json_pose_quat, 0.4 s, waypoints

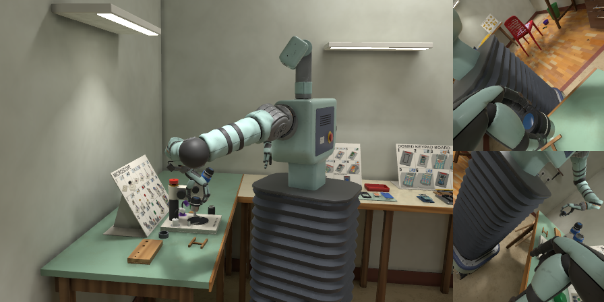R 304 -356 221, 0 0 -100, -17 99 0, 59, tips 12 -10 103, 12 88 104, 5 37 62. L 292 297 203, 11 5 -99, 90 42 12, 32, tips 13 -15 104, 20 -61 105, 5 -60 105. Base. Camera -496 1409 631, 50 -85 -17, -86 -51 2
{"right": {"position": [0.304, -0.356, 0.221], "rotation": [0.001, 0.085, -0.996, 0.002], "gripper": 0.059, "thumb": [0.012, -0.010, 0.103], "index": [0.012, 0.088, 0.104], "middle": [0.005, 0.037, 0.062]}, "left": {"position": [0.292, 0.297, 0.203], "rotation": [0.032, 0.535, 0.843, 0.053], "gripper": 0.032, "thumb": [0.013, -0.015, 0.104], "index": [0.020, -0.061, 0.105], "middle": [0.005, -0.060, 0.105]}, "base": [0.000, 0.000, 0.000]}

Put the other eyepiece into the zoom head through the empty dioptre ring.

{"right": {"position": [0.305, -0.357, 0.221], "middle": [0.005, 0.038, 0.063]}, "left": {"position": [0.314, 0.183, 0.315], "rotation": [0.078, 0.520, 0.840, 0.131], "gripper": 0.017, "thumb": [0.013, -0.032, 0.101], "index": [0.019, -0.052, 0.103], "middle": [0.005, -0.051, 0.102]}}
